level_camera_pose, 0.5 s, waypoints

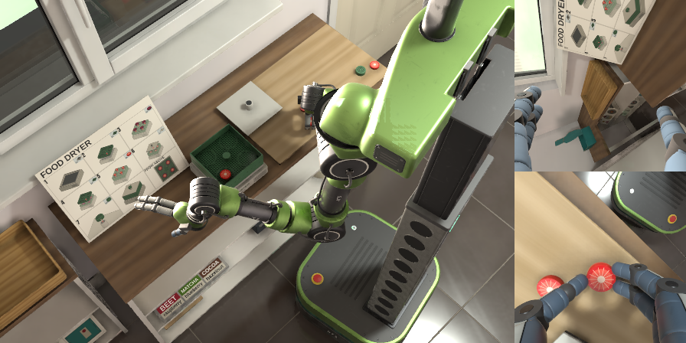R 105 1721 1160, 0 100 0, -2 0 -100, 26, tips 0 -22 145, 12 21 146, -12 21 146. L -332 1443 664, -82 54 20, 49 83 -25, 126, tips 0 75 145, 12 -74 147, -12 -74 147. Camera 1763, -4 87 49, 100 5 0
R526930540500600500498500400026t500500500i500500500m500500500 L417861416418554520549583475126t500500500i500500500m500500500

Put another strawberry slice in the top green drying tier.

R495909525492600498496498400011t500504499i500496500m500496499
